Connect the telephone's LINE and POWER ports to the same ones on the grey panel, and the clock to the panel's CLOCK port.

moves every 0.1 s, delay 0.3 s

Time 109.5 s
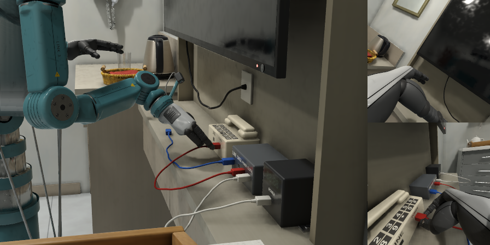C514 R516591549569570519521506402004t517534624i518559626m507546562e428560512 L440545649585518451449512415096t515512623i521394624m504394625e317549631

Rt501515495i502485495
hold
Rt501511497i502489496
Rt500504499i500496499
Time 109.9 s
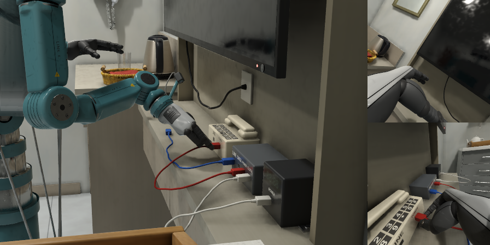C514 R516591549569570519521506402005t517533624i516559626m507546563e428560512 L440545649585518451449512415096t515512623i521394624m504394625e318549631

Rt500499500i500501500
Rt500499500i500501500
Rt500498500i500502500
Rt500498500i500502500
Rt499495500i499506500m500499502
Rt499496500i500504500m500501504
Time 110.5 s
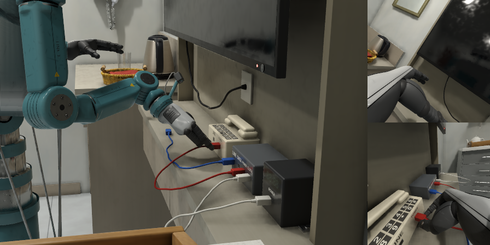C514 R515591549569570519521506402007t517531625i515561626m507546563e427560512 L439545649585518451449512415096t515512623i521394624m504394625e317549631

Rt499499499i500503499m499499505
Ri500500499m499499508
Rt499502500
R500499500m500500503
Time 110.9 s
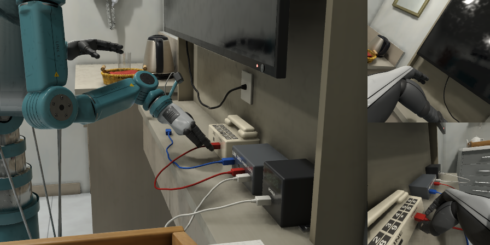C514 R515591549569570519521506402013t517527625i515565626m507545565e427560512 L439545649585518451449512415096t515512623i521394624m504394625e317549631

Rm500500502
R500496500m500500502
R499493501
R496491503500497499500m500500502
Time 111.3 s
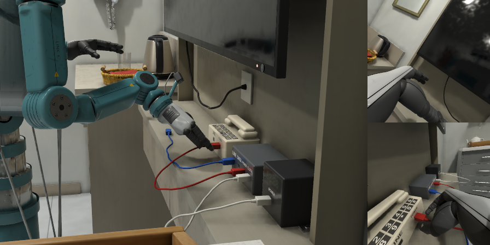C514 R515591549569570519521506402012t516528624i515566625m506544572e427560512 L439545649585518451449512415096t515512623i521394624m504394625e317549631

R492490505500493499500
R488491509500489500500
R485493513500486500500
R483496515500484499500
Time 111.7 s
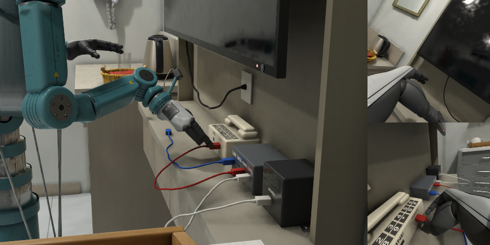C514 R514589550569570520523506403011t515529625i515566625m506544574e427560512 L439545649585518451449512415096t515512623i521394624m504394625e317549631

R482499517500482499500e496492477
R484500518499481499500
R485500519499480500500
R487501519500480500500
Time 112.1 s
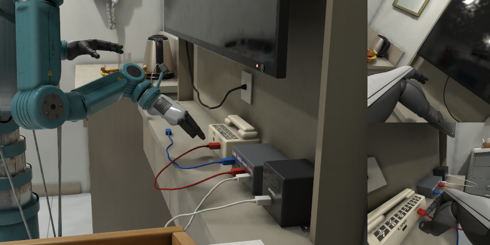C514 R508586555564569533541505409011t515529625i515566625m506544574e423558505 L439545649585518451449512415096t515512623i521394624m504394625e317549631

R488500520500481499500
R490500520499481499500
R492500520500480500500e516491484
R494500520500480500500e519491485
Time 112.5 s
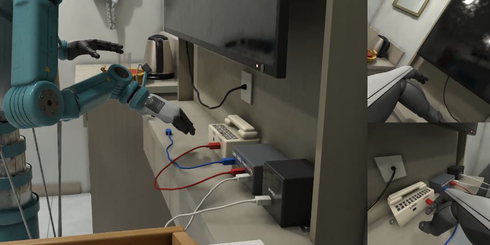C514 R501586564553569549565504424011t515529625i515566625m506544574e424555496 L439545649585518451449512415096t515512623i521394624m504394625e317549631

R495500521500481499500e519492489
R495500521500481499500
R495500521499481500500
R496500521499481500500
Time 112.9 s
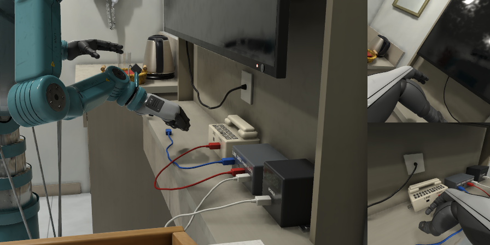C514 R497586573537570562584503446011t515529625i515566625m506544574e429551490 L439545649585518451449512415096t515512623i521394624m504394625e318549631

R496500522500480499500
R495500522500480499500
R495499521499481500500
R495499519499483500500e526490500
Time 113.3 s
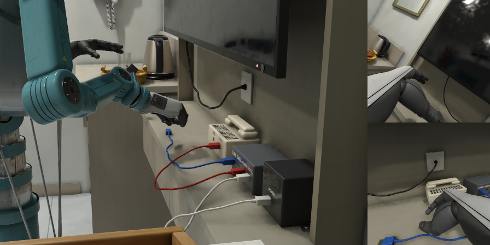C514 R494586582520570569596501471011t515529625i515566625m506544574e437548488 L439545649585518451449512415096t515512623i521394624m504394625e317549631

R496500515500486500500e523491501
R497500511500490500500
R498500508500493500500
hold
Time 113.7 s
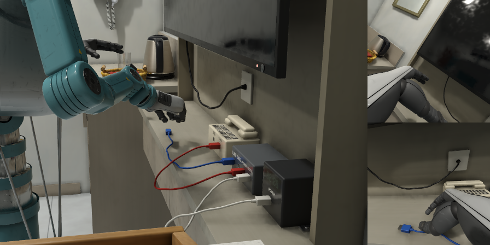C514 R491586592501571571600500498011t515529625i515566625m506544574e448545488 L439545649585518451449512415096t515512623i521394624m504394625e317549631

hold
hold
R499503504t500497500i500503500
R499507509
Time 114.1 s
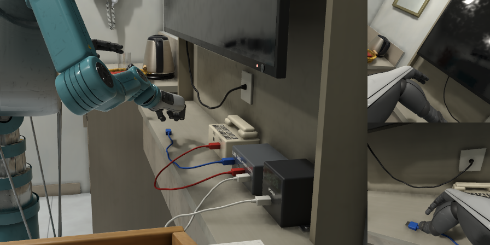C514 R490586595493571571600500509011t515529625i515566625m506544574e453543488 L439545649585518451449512415096t515512623i521394624m504394625e318549631

R499512514500499500500i500502500
R498516517
R498518515
R499517511
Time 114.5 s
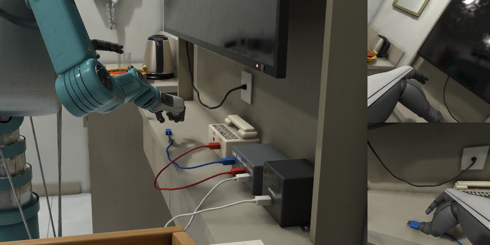C514 R490588598493571571600500510015t515526625i515568625m506544574e452545490 L439545649585518451449512415096t515512623i521394624m504394625e318549631

R500514507
R500512504
R500509501
R500505500
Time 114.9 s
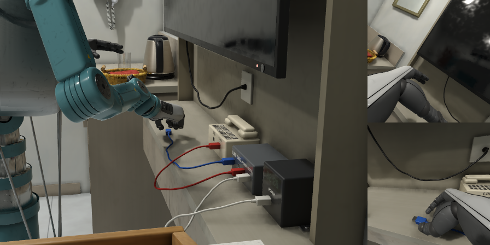C514 R489595603492570571599500510015t515526625i515568625m506544574e450550497 L439545649585518451449512415096t515512623i521394624m504394625e318549631

R500502500
hold
hold
R498500499500501500500t499506500i500496500
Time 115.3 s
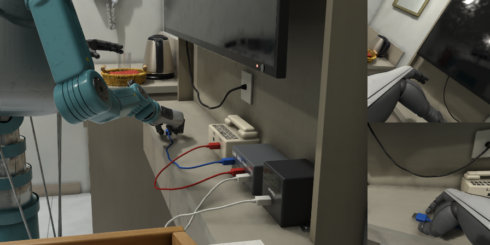C514 R489598604492570571599500510015t516526625i515568625m506544574e448551499 L439545649585518451449512415096t515512623i521394624m504394625e318549631

R497500499500502500500
R497500499t499506500i500496500
Rt499505500i500495500
R500500500t499505500
Rt499505500i500495500
R500500501t500504499i500497499
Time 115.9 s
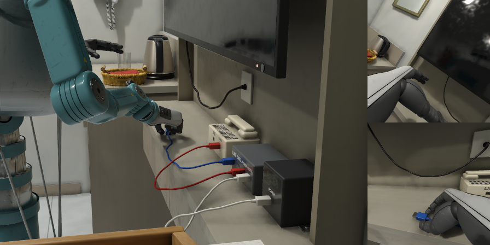C514 R488598604494570571600500509008t516531625i515565625m506544574e447552499 L439545649585518451449512415096t515512623i521394624m504394625e317549631

R500500501t501510497i502490497m500500498
R500498501500501500500t501513495i502487495m500500497
R501494499t500508497i501492497
R504488496500503500500m500500497e504496496
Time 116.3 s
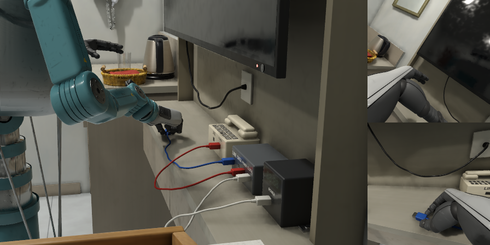C514 R488598604494570571600500508004t515533625i515562626m506544574e447552499 L439545649585518451449512415096t515512623i521394624m504394625e318549631

R507484494500506500500i501493498m500500497e503496495
R509483490500509500500m500500497
R510484486500513500500
R509488484500516500500t501508498m500500497
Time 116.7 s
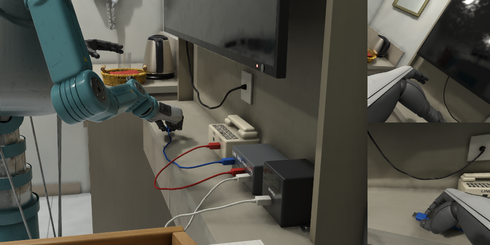C514 R490594603496571571600500505004t515534624i515561625m506544571e447551498 L439544649585518451449512415096t515512623i521394624m504394625e317549631

R507493484500517500500i501492498m500500497
R506496483500518500500t502510497i502490497m500500497
R506498482500519500500t501507498i501493498m500500497
R505499483500519499500m500500497e479508510
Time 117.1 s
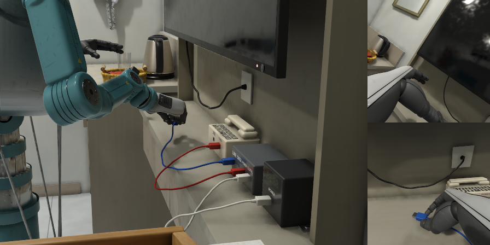C514 R494589597510570570599501485004t515534624i515562625m506544568e444552497 L439545649585518451449512415096t515512623i521394624m504394625e317549631

R505499483500519499500t501509497i501491497e482508511
R504499483500519500500t501508498i501493498m500501498e482508513
R505499483500519500500e483507515
R505499483499519500500e485506516
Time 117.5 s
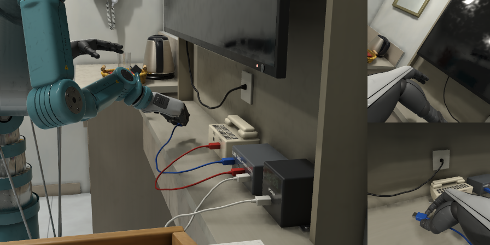C514 R497588588531570564590500456004t515534624i515561625m507544564e433556501 L439545649585518451449512415096t515512623i521394624m504394625e317549631

R505500483499519500500e487506517
R506499483500519500500e489506518
R506499484500519500500e491505519
R506499484500519500500e494504520
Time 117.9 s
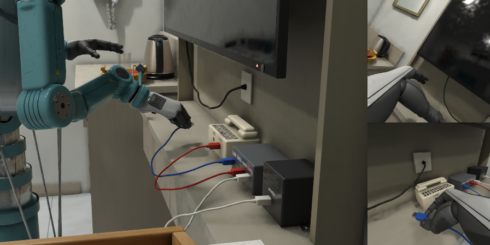C514 R500587581546571554576500435004t515534624i515561625m507545563e427558505 L439545649585518451449512415096t515512623i521394624m504394625e317549631

R505499484500519500500e501503517
R505499484499519500500e508502513
R506500484499518500500e507502515
R506503486500517500500e503502516
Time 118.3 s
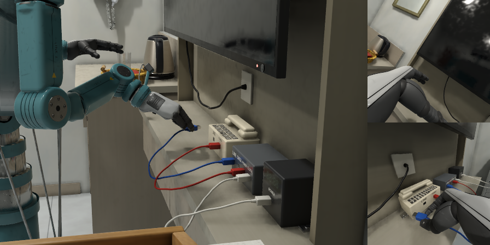C514 R503587573559571540555501417004t515534624i515561625m507545563e423560513 L439545649585518451449512415096t515512623i521394624m504394625e317549631

R506506488500515500500
R505508490500512500500
R504509492500508500500
R503508495499505500500
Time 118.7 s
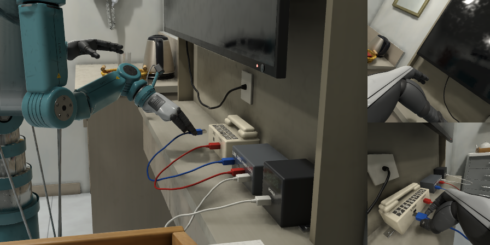C514 R505587566567570523532500405004t515534624i515561625m507545563e425561519 L439545649585518451449512415096t515512623i521394624m504394625e317549631

R502506497500503500500
R501503499
hold
hold
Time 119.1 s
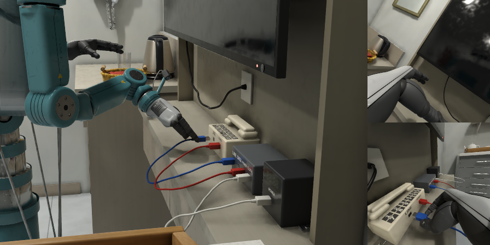C514 R507591563569571515521500402004t515534624i515561625m507545563e426561523 L439545649585518451449512415096t515512623i521394624m504394625e317549631

R500500500
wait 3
R501500500500499500500
R503500500501497501500
R504499501
R504499501501498500500
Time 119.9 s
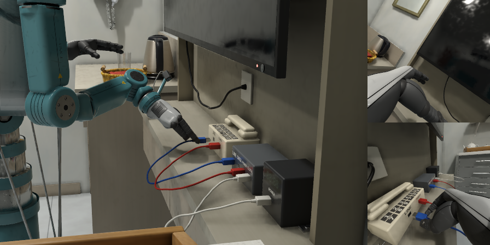C514 R507591563569571515521500402004t515534624i515561625m507545563e426561523 L439545649585518451449512415096t515512623i521394624m504394625e317549631

R504500501
R504500500
R504500501
R504500501
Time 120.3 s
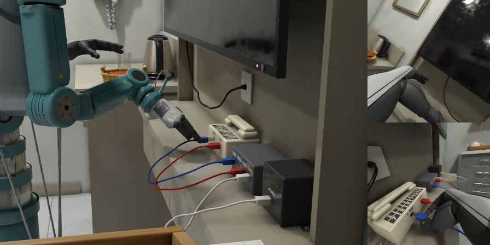C514 R509591563568571518524502403004t515534624i515561625m507545563e426561522 L439545649585518451449512415096t515512623i521394624m504394625e317549631

R503500501
R503500501
hold
Rt502508498i501492498
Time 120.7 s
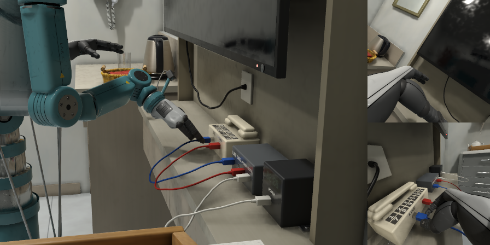C514 R510591564568571518524502403004t515534624i515561625m507545563e428561522 L439545649585518451449512415096t515512623i521394624m504394625e317549631

Rt502510497i501490497
Rt503512496i502488496
Rt503517494i503484494
R502500501501501500500t504527489i505474489m500499501
R503500501502502500500t505533484i506468484
R504500501502502500500
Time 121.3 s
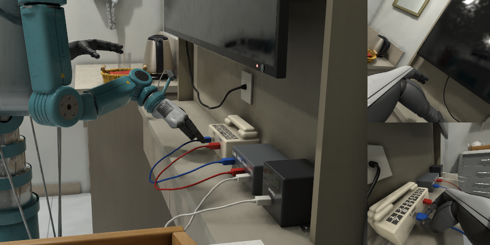C514 R511591564568571518524502403004t515534624i515561625m507545563e428561523 L439545649585518451449512415096t515512623i521394624m504394625e317549631

R505500501501502501500t505533484m500501500
R506500502501502501500i506467483
R507500503502502500500
R508500504502502500500
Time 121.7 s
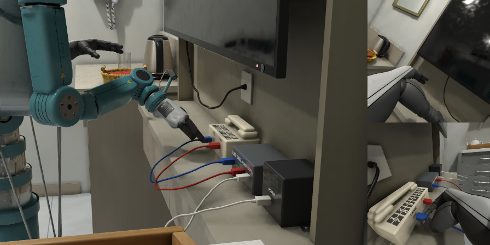C514 R511591564569571518522504403002t515536624i516561625m507544563e428561524 L439545649585518451449512415096t515512623i521394624m504394625e317549631

R509500504
R508500504
hold
R502500500499498499500
